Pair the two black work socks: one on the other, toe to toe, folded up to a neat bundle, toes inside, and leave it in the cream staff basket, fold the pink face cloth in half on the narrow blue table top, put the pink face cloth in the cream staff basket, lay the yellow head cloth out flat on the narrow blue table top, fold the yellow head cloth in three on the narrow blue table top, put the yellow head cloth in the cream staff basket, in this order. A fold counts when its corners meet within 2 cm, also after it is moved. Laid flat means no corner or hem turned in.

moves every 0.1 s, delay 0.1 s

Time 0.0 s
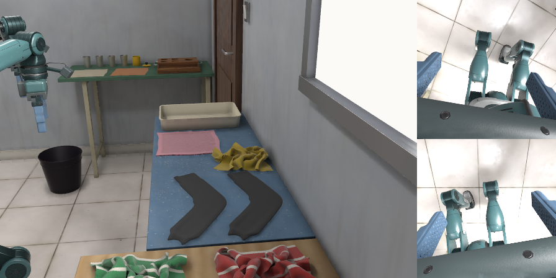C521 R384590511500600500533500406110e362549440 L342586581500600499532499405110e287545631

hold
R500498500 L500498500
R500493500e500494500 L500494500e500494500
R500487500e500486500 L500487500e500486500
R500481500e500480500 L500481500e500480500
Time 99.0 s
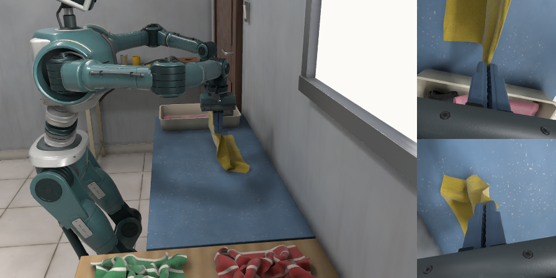C521 R504620566501600502401501488002e474556497 L494620649500600497400500490002e437555697

R460541487e493514485 L460541506
R460540487e493517486 L459541505
R459539487e494517490 L459540505
R456537487 L456538505
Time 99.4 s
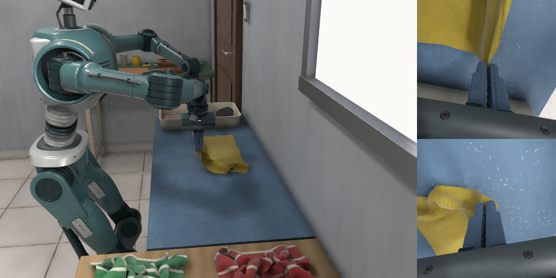C521 R487636564500600502401500489002e471563492 L478636648500600497401500490002e430561702

R453532487 L453533505
R451527486 L451528505
R452522486 L452523505
R459517488 L459518505e485505507
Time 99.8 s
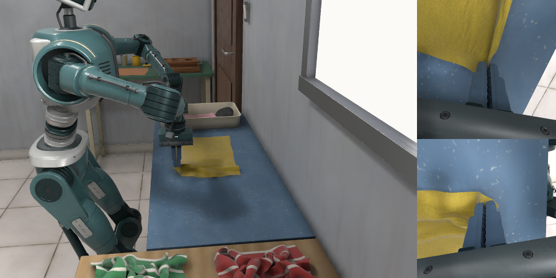C521 R468648562500600502401501489002e469570489 L459648646501600497401500490002e422566706

R468513489497500501518 L468514506504499501518e490503504
R479509489 L480509507
R487503497500500500536 L488503500501500500531
R491500499 L492501499
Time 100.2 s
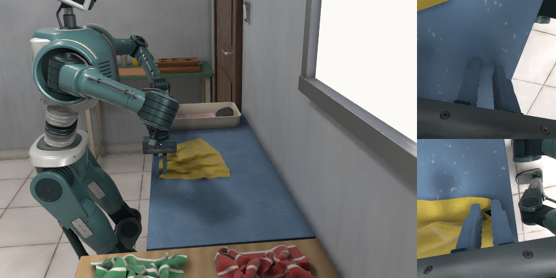C521 R457653558500600500401500489018e468574488 L447653647500600499401500489022e416568709

R492500500 L493501499
R495500500
hold
L500500500
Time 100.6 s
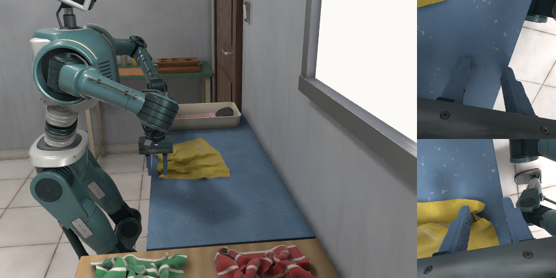C521 R454653558500600500401500489040e467575488 L445653646500600500401500489040e415568709

hold
R500498500500499500504 L500498500500500500506
R501488502500498500500 L498487499500497500500
R502477505499496500505 L496476498500493500511
R507475510499493499500 L495474497500488500500
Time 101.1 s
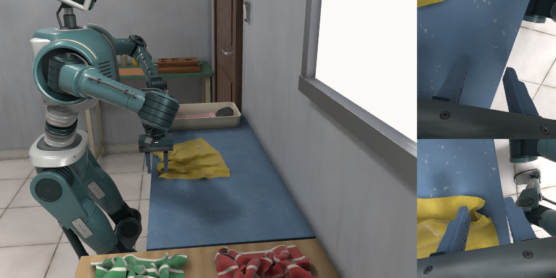C521 R455649558500600500401500488048e467574488 L444650646500600500401500486050e415568709

R512480514499490499503 L497478497500483501506
R516485516499488499500 L499482497500481501500
R518488517499488499505 L500486496500481500500
R521489519499486499500e510487520 L500491497500486500500
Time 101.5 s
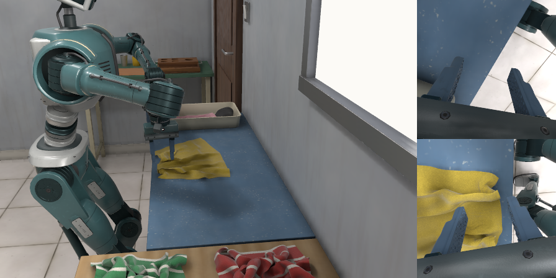C521 R460641564502600499404501473056e471569493 L443641645500600500407500463058e413565710

R525488522499485498505 L500495498500491500500
R528487524499483498500 L501497499500495500500
R529487526499482498505 L501498500500498500504
R528488525499482497500 L500498499500497500500
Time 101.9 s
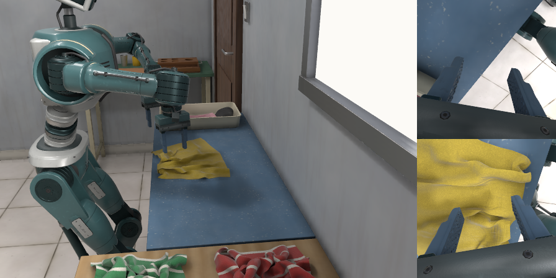C521 R470636574504600498412503452066e475564502 L443638644500600500412500452058e413565710

R526489523499483497503 L500497499500493500509e501496501
R521491519500486498500 L500495497499488500500
R518492517500488498503 L500493496499483500505
R515494516500489498500 L500492495500481500500
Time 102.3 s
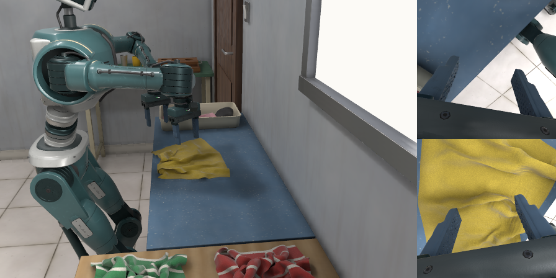C521 R480632583508600498426505433073e477561511 L443637643500600500419500441072e414564710

R513495516500490499503 L500492494500481500506
R512496516500491499500 L500493493500481501500
R511497516500491498500 L500494493500481501506
R510497515500491498500 L500495494500481500500
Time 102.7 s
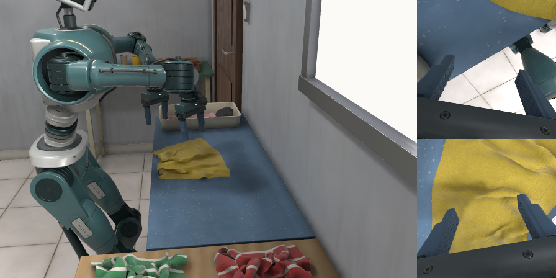C521 R485630590510599499436505423076e478559517 L443634641500600500439500421084e416564709

R510498516500491499505 L499495494499480500507
R509498516501491499500 L499496493499480500500
R507499516501491499503 L500496492500481500506e509499497
R507499515500492498500 L500497492500481500500e510497496
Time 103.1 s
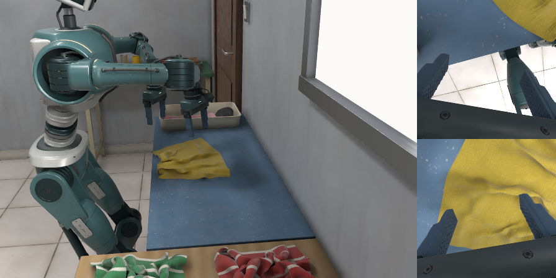C521 R489629597512599501447507415084e478559523 L443632638500600500464500407097e418565708

R507500515500492498503 L499497492500481500505
R507500518500491499500 L499498493500482500500
R507501521501489499507 L499498493500484500500
R509501528501486498500 L500498495500489500500
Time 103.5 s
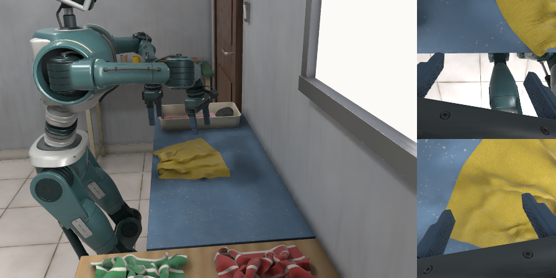C521 R492628604513599502459507409092e478560529 L443630635500600500490501401104e422564706

R511501534501483497506 L500499497499493500504
R512500538501481497500 L500500498499494500500
R513501538501480497506 L500500498500494500500
R512501537502481497500 L500499497500495500500
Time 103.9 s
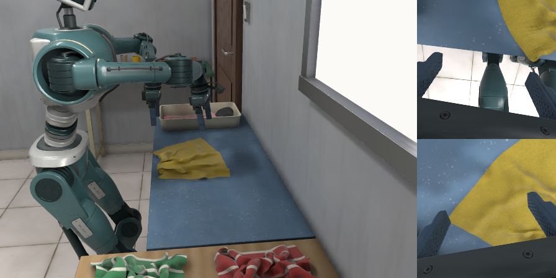C521 R496629618516599507483509402105e476561540 L443630634500600500502500400108e424565706

R512501536502482498504 L500499498500495500500
R510500530502485498500 L499499498500496501500
R508500524501488498500 L500500499500497501500
R505500513501493499500 L500500499500498500500
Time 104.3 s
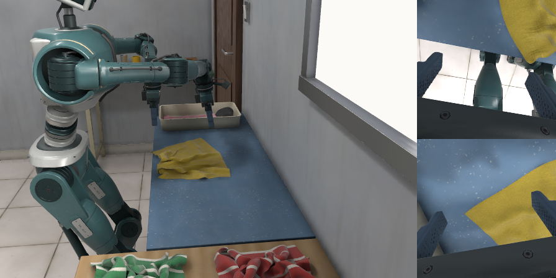C521 R501629632516598513507512401110e472564553 L443630633500600500508500400108e425565705

hold
hold
hold
R498500491499505500500 L500500500500501500500
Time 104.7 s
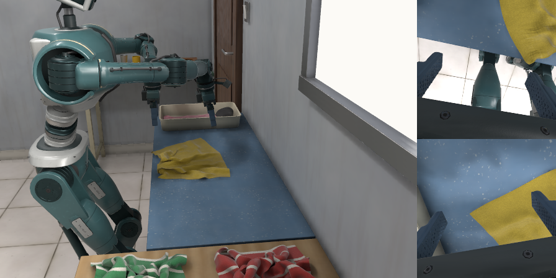C521 R501629634516598514511512401110e471564556 L443630633500600500510500400108e425565705

R495500481499510501500 L500500499500502500500
R493499472499514503500 L500500498500503500500
R492499467499516504500 L500500498500504500500
R491499466499518504500 L500500498500504500500
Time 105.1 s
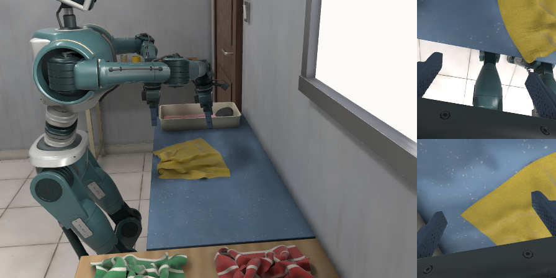C521 R499629626515598510496511401110e473563550 L443630632500600500506500400108e426565705

R491499465499518504497 L500500497500504500500
R491499465499518504500 L501500497500506500500
R491500466499517504500 L501501496500508500500
R490500468499517504500 L500501493500512500500
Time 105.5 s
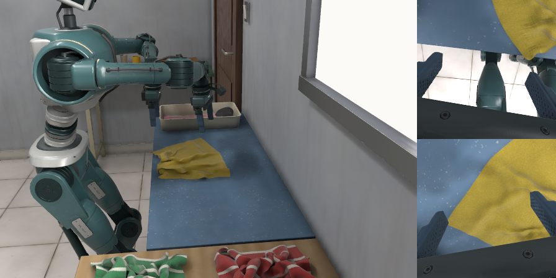C521 R496629611512599506470509405107e477561537 L443630631500600500498500400108e427566704

R489499469500517505500 L500501490500516500500
R488499470501517504500 L501501488500518500500
R486500471501517504500 L501501487500518500497
R484501472500517504500 L501501486500518500500
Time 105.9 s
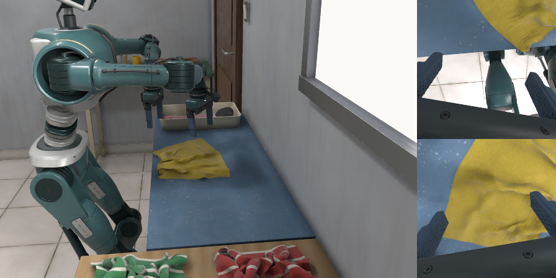C521 R491628598508600504447508415107e478561524 L443630627500600500476500403108e431566701

R483501473500517504497 L501500485500519500500e517498487
R482501475501517504500 L501500484500519500500e518497485
R480501476501517504497 L501501484500518499497
R479501477502517504500 L501501483500518500500
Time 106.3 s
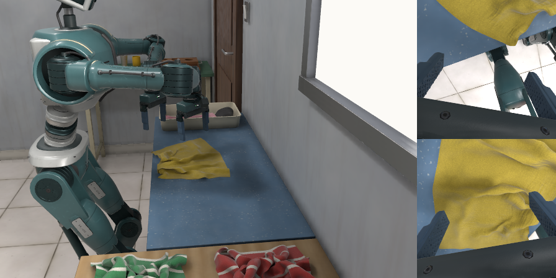C521 R484629587503600504427506431103e477561512 L444630620500600500450500413102e438566696

R477501477502517504500 L501501483500518500500
R476502478502517503500 L501500484500515500500
R474502479502518503500e492499476 L501501488500511500500
R474502480502518503500 L501500492500508500500
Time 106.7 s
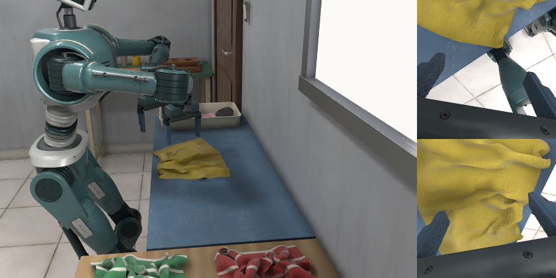C521 R475629577500600507412504452103e475562501 L444631614500600500431500427102e445566689

R474501480502518503497 L500500494500506500500
R473502479503517503500 L500500495500504500500
R475502480503517503500 L500500496500503500500
R479502484502514502500 L500500496500503500500
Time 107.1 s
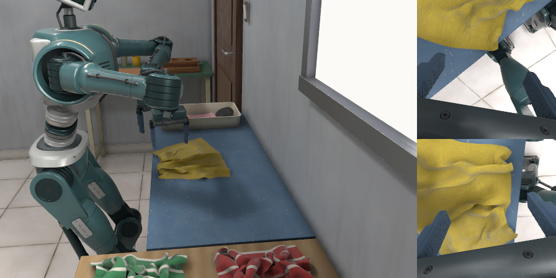C521 R464630568499599512403502476100e470563490 L445631611500600500426500433102e448567686

R483501488502511502500 L500500497500503500500
R491501493501506501500
R497500497
hold
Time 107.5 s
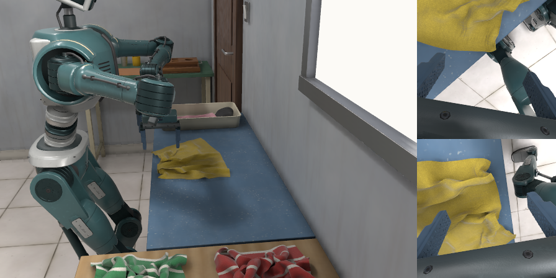C521 R458631564499599514401500489100e466564483 L445631610500600500424500436102e449567685

hold
R500513496498500500460 L503513497500501500460
R500525491497500500460 L505525495500501499460
R500528490496500500460 L505528494500502500460
R501523491497500499460 L504523495500502500460
